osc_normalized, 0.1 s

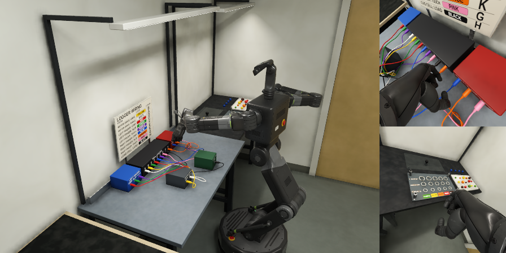R 264 -532 1018, 8 15 -99, 87 -49 0, 17, tips 17 24 106, 17 69 108, 6 43 74, -10 40 66, -22 39 60. L 578 186 918, 19 -31 -93, -7 -95 30, 17, tips 17 -25 106, 17 -69 107, 6 -43 74, -10 -40 66, -21 -39 60. Base. Camera -695 1676 1947, 56 -71 -43, -79 -61 -1

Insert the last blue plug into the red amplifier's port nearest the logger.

[0.000, 0.000, 0.000, 0.000, 0.000, 0.000, 0.64, 0.000, 0.000, 0.000, 0.000, 0.000, 0.000, 0.000, 0.000, 0.000, 0.000, 0.000, 0.000, 0.000, 0.000, 0.000, -0.057, 0.023, 0.033, 0.038, 0.007, -0.199, 0.66, 0.000, 0.000, 0.000, 0.000, 0.000, 0.000, 0.000, 0.000, 0.000, 0.000, 0.000, 0.000, 0.000, 0.000, 0.000, 0.000, 0.000, 0.000]
